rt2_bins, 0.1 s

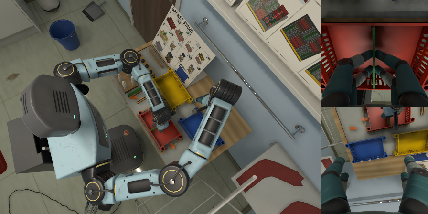R 555 -130 364, 0 0 -100, 0 100 0, 112, tips 19 -66 131, 19 66 131, -19 66 131, -19 -66 131. L 388 -54 68, -1 1 -100, 17 -99 -1, 0, tips 19 6 130, 19 -8 131, -19 -8 131, -19 6 131. Base. Camera 271 -231 1066, 16 27 -95, 92 -39 4

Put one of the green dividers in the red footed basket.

0 128 128 128 128 128 128 0 128 128 128 128 128 128 128 128 128 128 128 128 128 128 128 128 128 128 255 128 137 131 128 112 136 128 112 136 128 143 136 128 128 128
